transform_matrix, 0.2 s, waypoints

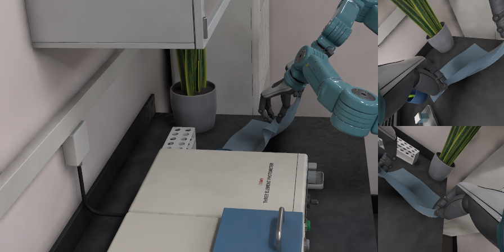R 557 -118 121, 4 13 -99, 97 -25 1, 0, tips 14 40 125, 19 49 125, 4 49 126. L 606 59 112, -1 -5 -100, -97 25 0, 0, tips 15 -41 123, 21 -56 125, 4 -57 124. Camera 488 1709 872, 20 -88 -42, -98 -19 -6
right matrix: 0.244 0.969 0.041 0.557 0.960 -0.247 0.130 -0.118 0.136 0.008 -0.991 0.121; gripper: 0.000; thumb: 0.014 0.040 0.125; index: 0.019 0.049 0.125; middle: 0.004 0.049 0.126
left matrix: -0.250 -0.968 -0.012 0.606 -0.967 0.251 -0.054 0.059 0.056 -0.002 -0.998 0.112; gripper: 0.000; thumb: 0.015 -0.041 0.123; index: 0.021 -0.056 0.125; middle: 0.004 -0.057 0.124

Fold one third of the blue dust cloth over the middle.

right matrix: 0.254 0.967 0.034 0.532 0.958 -0.256 0.129 -0.110 0.133 -0.001 -0.991 0.102; thumb: 0.017 0.057 0.119; index: 0.019 0.038 0.120; middle: 0.005 0.042 0.122
left matrix: -0.263 -0.965 -0.016 0.586 -0.963 0.264 -0.052 0.067 0.054 0.001 -0.999 0.093; thumb: 0.016 -0.049 0.120; index: 0.020 -0.050 0.122; middle: 0.004 -0.056 0.124
